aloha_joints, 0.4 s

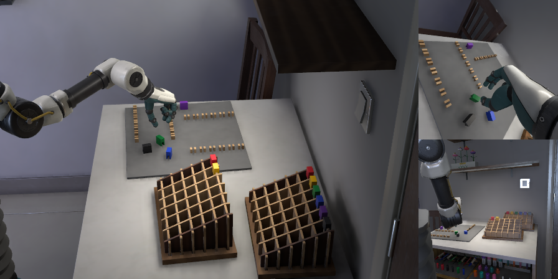R joints 24 13 77 9 -62 5, 584 -338 90, 4 0 -100, 99 -12 4, 25, tips 15 27 124, 24 67 125, 6 67 125, -10 41 66, -21 39 60. Torso joints 442. Base. Camera -562 -1582 1067, 63 57 -53, 67 -74 -1
[0.416, 0.220, 1.345, 0.155, -1.076, 0.079, 0.26, 0.015, 0.027, 0.124, 0.024, 0.067, 0.125, 0.006, 0.067, 0.125, -0.010, 0.041, 0.066, -0.021, 0.039, 0.060, 0.442, 0.000, 0.000, 0.000]

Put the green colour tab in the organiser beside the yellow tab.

[0.419, 0.220, 1.337, 0.156, -1.073, 0.077, 0.26, 0.015, 0.027, 0.124, 0.024, 0.068, 0.125, 0.006, 0.067, 0.125, -0.010, 0.040, 0.066, -0.021, 0.039, 0.060, 0.442, -0.001, 0.000, 0.000]
